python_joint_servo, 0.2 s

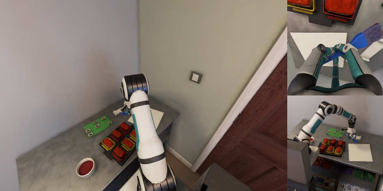R joints 28 44 86 -6 53 12, 570 -302 117, -10 -5 -99, 80 -59 -5, 22, tips 0 -8 143, 11 -8 146, 14 21 145, -13 21 146, -11 -7 146. Torso joints 727. Base. Camera 3 124 866, 55 -56 -62, -71 -70 0
arm.servo_j([0.497, 0.769, 1.509, -0.112, 0.928, 0.208])
arm.gripper.move(0.022)
arm.move_thumb(0.000, -0.008, 0.143)
arm.move_index(0.011, -0.008, 0.146)
arm.move_middle(0.014, 0.021, 0.145)
arm.move_ring(-0.013, 0.021, 0.146)
arm.move_little(-0.011, -0.007, 0.146)
torso.move(0.727)
base.move(0.000, 0.000, 0.000)

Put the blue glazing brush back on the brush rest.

arm.servo_j([0.484, 0.877, 1.307, -0.069, 0.987, 0.025])
arm.gripper.move(0.008)
arm.move_thumb(0.000, 0.001, 0.137)
arm.move_index(-0.008, 0.003, 0.132)
arm.move_middle(0.002, 0.003, 0.135)
arm.move_ring(-0.002, 0.002, 0.135)
arm.move_little(0.010, 0.005, 0.130)
